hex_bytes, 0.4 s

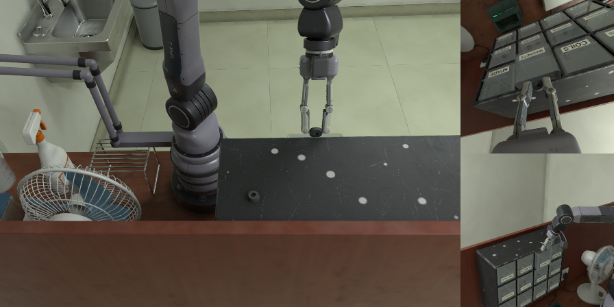R 105 475 441, -1 90 -44, 100 -3 -9, 19. Camera 488, -5 78 63, 100 6 0

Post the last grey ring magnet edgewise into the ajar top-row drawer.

81D7FA81981374E754FFF
